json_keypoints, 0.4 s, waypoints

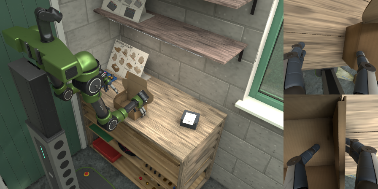R 559 -132 881, 17 -2 -99, 3 -100 3, 59, tips 0 -38 146, 12 38 147, -12 38 146. L 551 162 943, 21 -24 -95, -2 -97 24, 126, tips 0 78 145, 12 -74 147, -12 -74 147. Camera -544 -1166 2274, 58 53 -62, 67 -74 0
{"right": {"points": [539.2, -129.0, 999.4, 557.8, -92.0, 880.0, 560.2, -171.2, 882.1], "thumb": [0.0, -38.0, 145.6], "index": [11.5, 38.4, 146.6], "middle": [-11.5, 38.3, 146.5]}, "left": {"points": [526.0, 191.4, 1056.5, 549.1, 91.4, 960.5, 552.2, 233.1, 925.0], "thumb": [0.0, 78.0, 144.5], "index": [11.5, -73.9, 146.8], "middle": [-11.5, -74.0, 146.7]}}

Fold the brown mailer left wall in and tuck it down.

{"right": {"points": [539.4, -125.0, 986.7, 557.6, -86.8, 865.7, 559.8, -176.4, 871.1], "thumb": [0.0, -48.3, 147.3], "index": [11.5, 38.6, 146.8], "middle": [-11.5, 38.8, 146.7]}, "left": {"points": [528.2, 180.6, 1054.8, 550.7, 76.4, 963.3, 555.2, 216.4, 921.6], "thumb": [0.0, 77.9, 143.5], "index": [11.5, -74.2, 146.7], "middle": [-11.5, -74.3, 146.5]}}
